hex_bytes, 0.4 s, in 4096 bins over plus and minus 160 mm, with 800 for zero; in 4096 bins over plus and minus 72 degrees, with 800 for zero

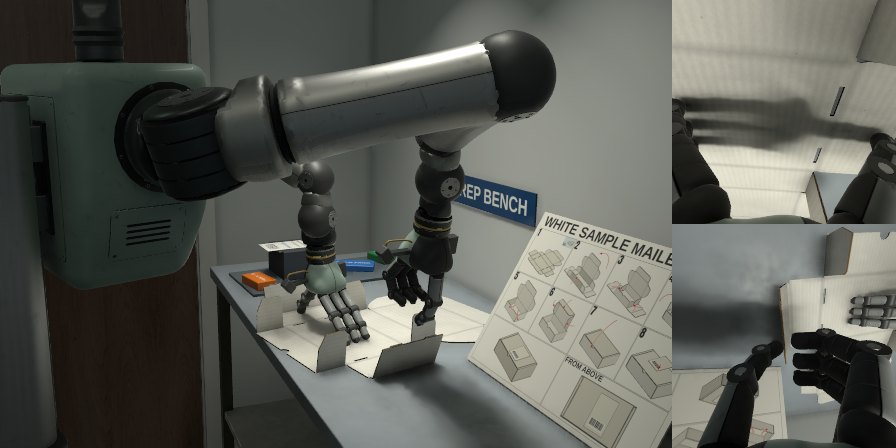R 136 390 1128, -11 98 18, -54 -21 82, 8, tips 0 -10 149, 23 16 122, 0 16 122, -23 16 122. L -17 512 1370, 8 100 4, -55 1 83, 126, tips 0 102 126, 23 -102 128, 0 -102 129, -23 -103 129. Base. Camera 1391, 0 21 98, 100 0 0

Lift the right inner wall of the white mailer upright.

80080080080080080000C8005F87968009F88708009F18748009F086B80080080080080080000080080D7FE8008008008007F4801800800800800800800
